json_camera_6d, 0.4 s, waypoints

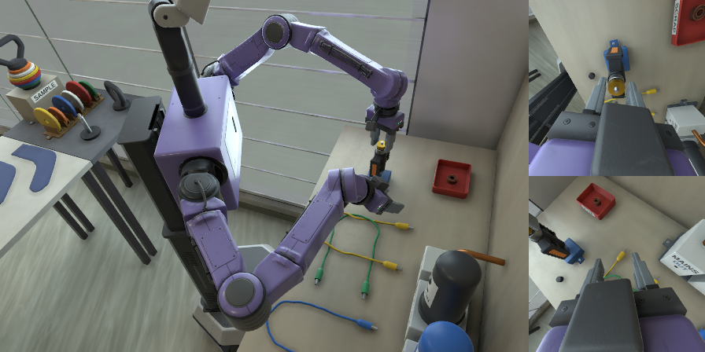R 332 64 1002, 73 20 65, 42 62 -67, 52. L 350 -96 1135, 14 68 72, 67 47 -58, 38. Base. Camera 1838, -14 -68 -72
{"right": {"position": [0.332, 0.064, 1.002], "rotation": [0.533, -0.762, -0.368, 0.420, 0.616, -0.667], "gripper": 0.052}, "left": {"position": [0.350, -0.096, 1.135], "rotation": [0.731, -0.562, 0.386, 0.667, 0.473, -0.575], "gripper": 0.038}, "base": [0.000, 0.000, 0.000]}

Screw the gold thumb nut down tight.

{"right": {"position": [0.332, 0.064, 1.002], "rotation": [0.533, -0.762, -0.368, 0.420, 0.616, -0.667], "gripper": 0.052}, "left": {"position": [0.350, -0.096, 1.135], "rotation": [0.698, -0.584, 0.414, 0.703, 0.445, -0.555], "gripper": 0.010}, "base": [0.000, 0.000, 0.000]}
